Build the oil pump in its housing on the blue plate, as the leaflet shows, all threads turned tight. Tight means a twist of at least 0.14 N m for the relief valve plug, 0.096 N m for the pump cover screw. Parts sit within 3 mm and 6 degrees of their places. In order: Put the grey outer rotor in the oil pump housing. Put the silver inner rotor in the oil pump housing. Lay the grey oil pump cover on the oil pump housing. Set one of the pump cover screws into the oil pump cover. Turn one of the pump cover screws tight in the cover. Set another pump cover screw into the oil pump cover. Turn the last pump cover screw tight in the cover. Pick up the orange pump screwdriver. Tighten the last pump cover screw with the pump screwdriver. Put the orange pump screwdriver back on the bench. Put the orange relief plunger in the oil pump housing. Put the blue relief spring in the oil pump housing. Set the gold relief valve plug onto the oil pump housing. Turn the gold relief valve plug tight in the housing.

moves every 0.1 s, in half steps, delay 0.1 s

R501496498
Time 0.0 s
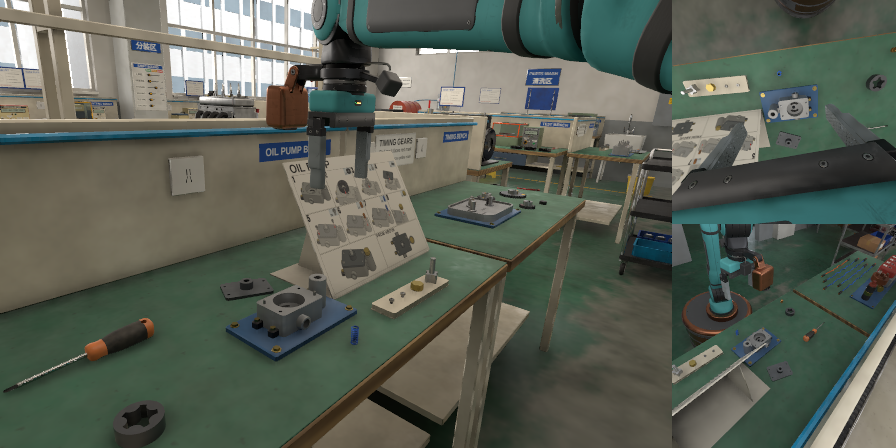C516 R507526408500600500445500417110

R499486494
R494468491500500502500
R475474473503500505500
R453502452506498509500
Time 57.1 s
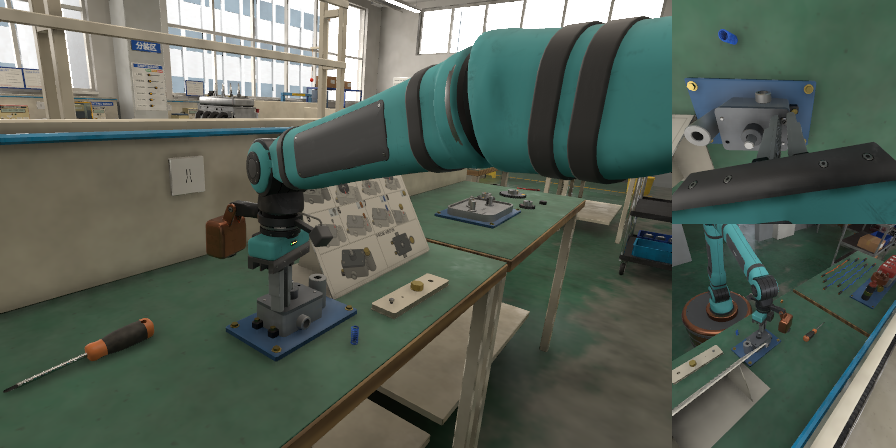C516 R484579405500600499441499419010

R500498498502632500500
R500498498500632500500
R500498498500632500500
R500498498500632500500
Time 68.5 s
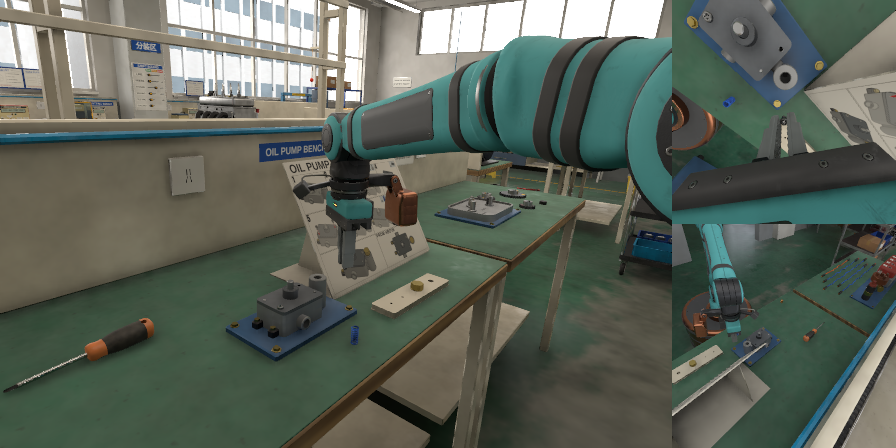C516 R509569431501600500462500592010

R400500479500464502500
R424528484498472500500
R456542488499484502500
R482540494
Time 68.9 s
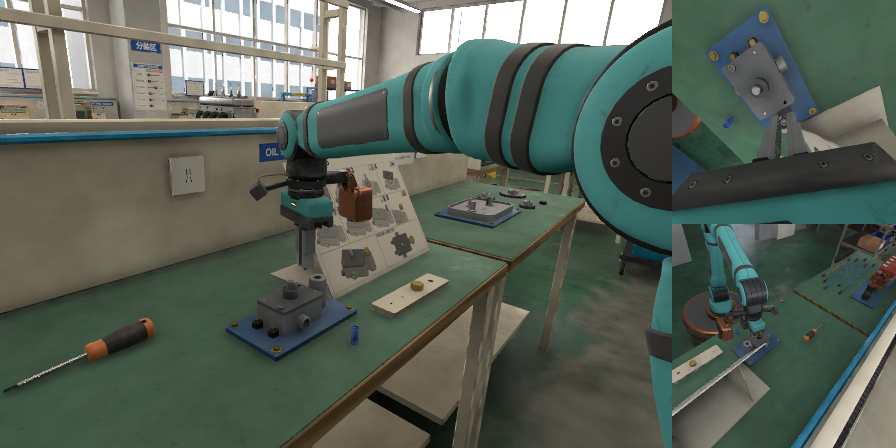C516 R491571428500600500442501582010

R495524497
R500510498502500500500
hold
hold
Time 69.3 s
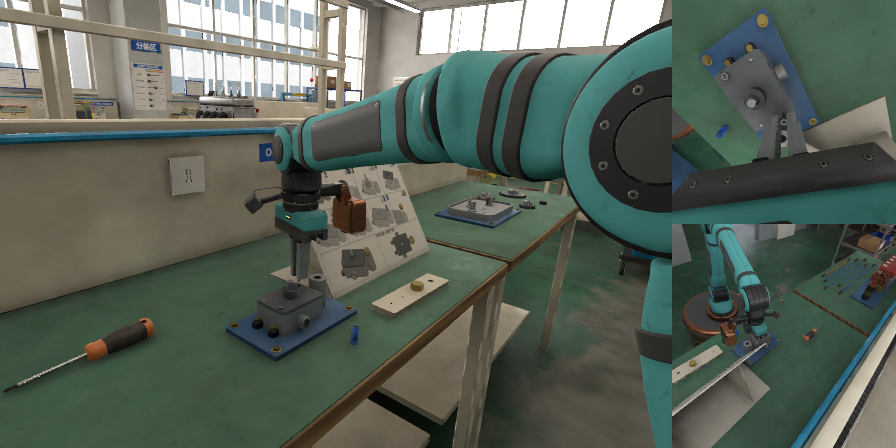C516 R490575428500600500442500581010

R501496498
hold
R501500498
R499504496
R499508496
R500508498
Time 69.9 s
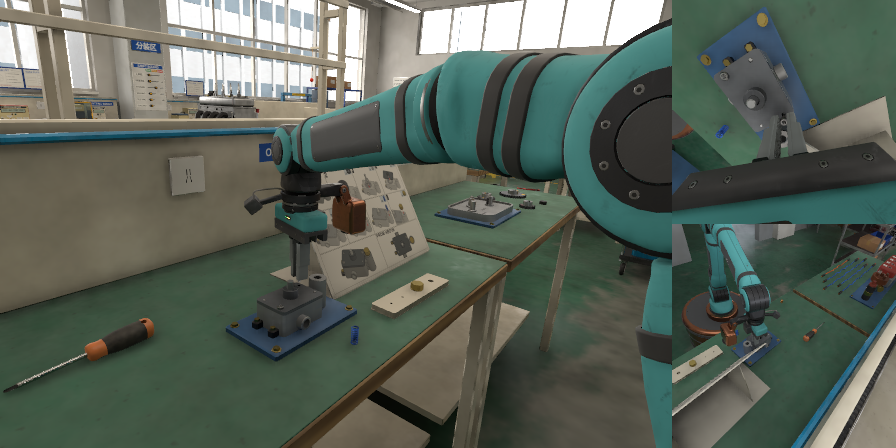C516 R490575428500600500442500581010

R501506498
R501504498
R501504496
R501506498
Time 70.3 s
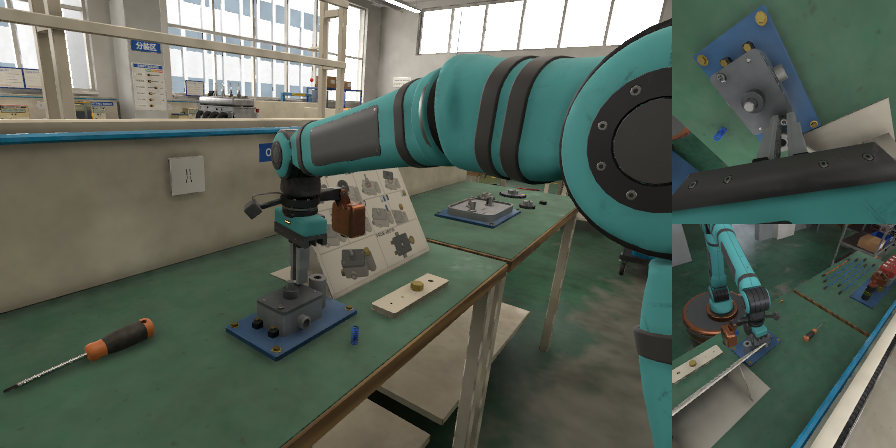C516 R490577427500600500442500581010

R501508498
R501508498
hold
R501496498
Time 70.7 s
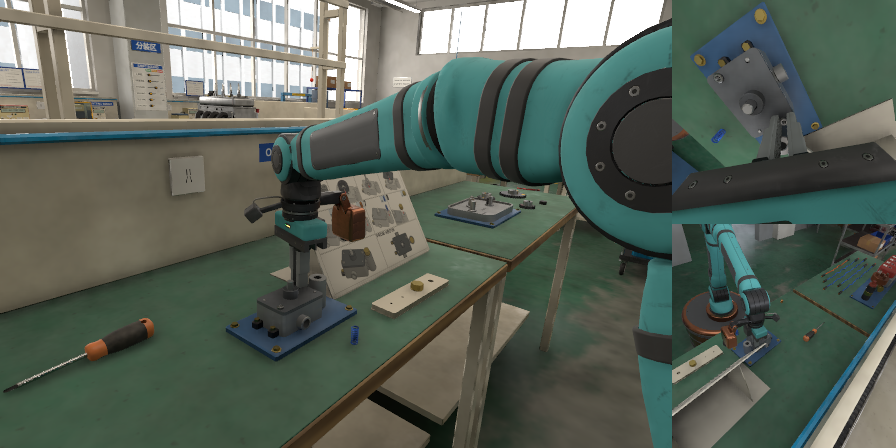C516 R490579427500600500442500581010

hold
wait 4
R500496498500536500500
R500496498500572500500
R500496498500596500500
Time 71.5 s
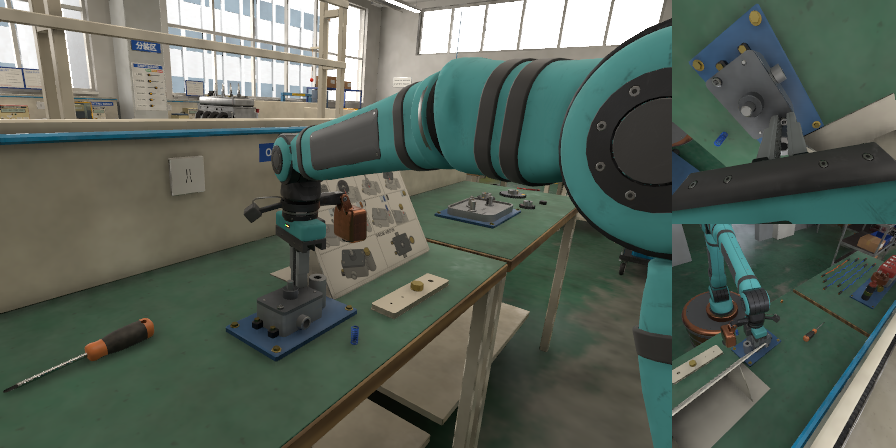C516 R490579427500600500452500588010

R500496498500600500500
R500496498500600500500
R500496498500588500500
R500496498500520500500
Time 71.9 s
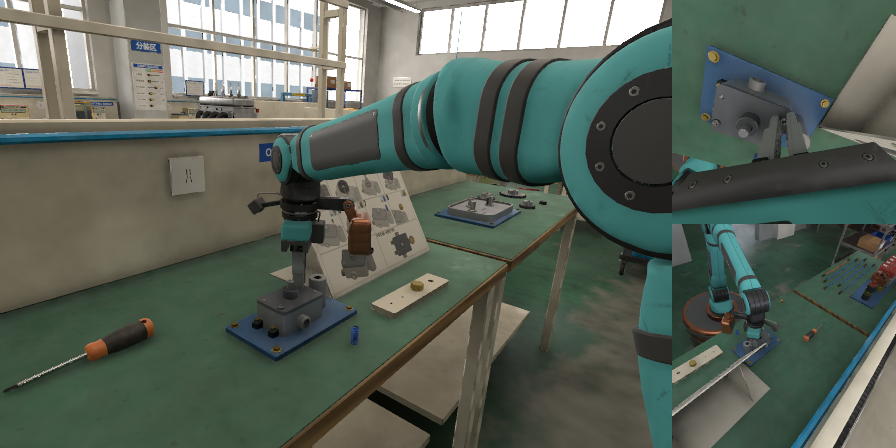C516 R490579427500600500520500598010

R500496498500440500510
R500496498500386500505
R501496498500370500500
R501496498500368500500
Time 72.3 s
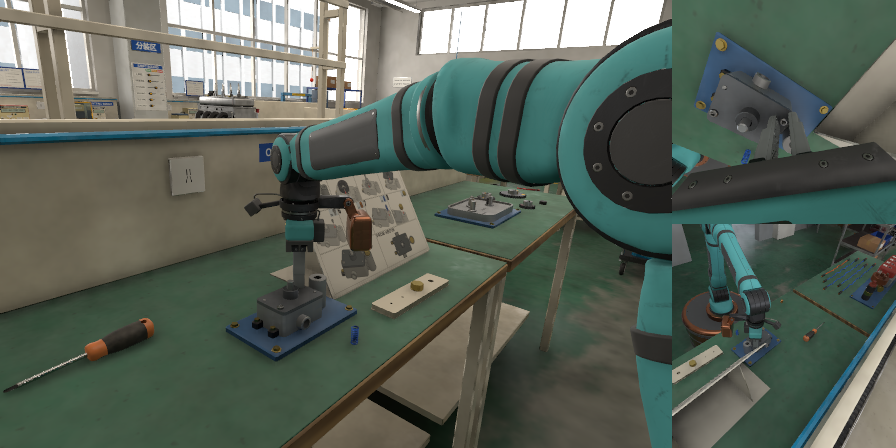C516 R490579428500600500469500595015

R501496496500382500500
R501498496500460502500
R501498496500550502485
R501496498500612500500
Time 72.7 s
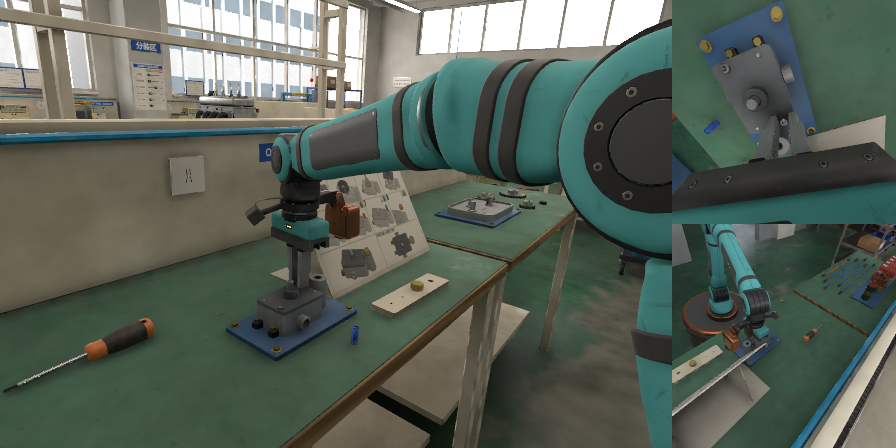C516 R490579427500600500433500574010

R501496498500630500500
R501496498500632500500
R501496498500618500500
R501496498500540498500
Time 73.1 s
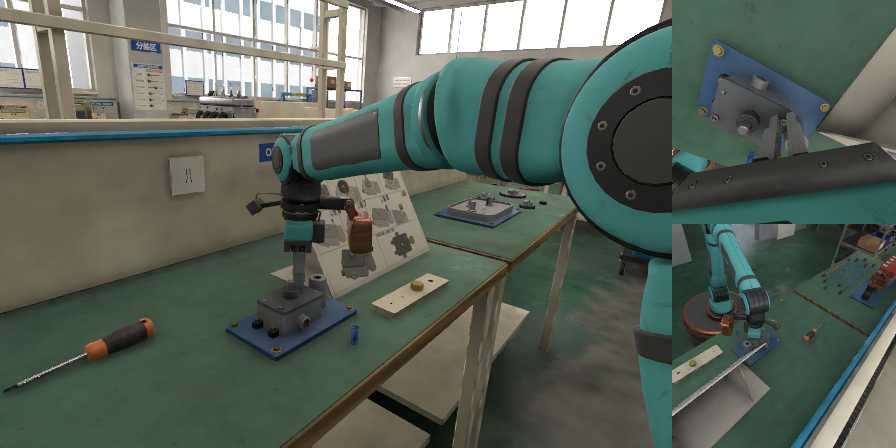C516 R490579427499600500515500599010

R501496498500452498510
R501496498500390500505
R501496498500370500500
R500498498500366500500
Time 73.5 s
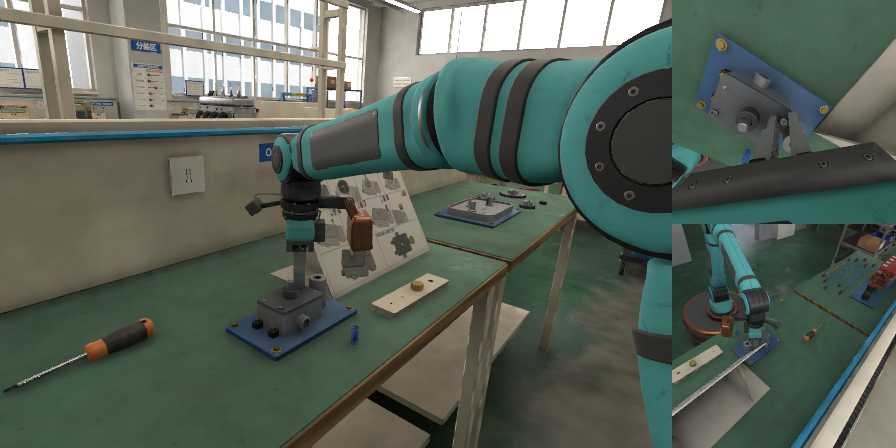C516 R490579427500600500479500598015

R499498496500382500500
R499498496500460500500
R501496496502550500485
R501496498502612500500
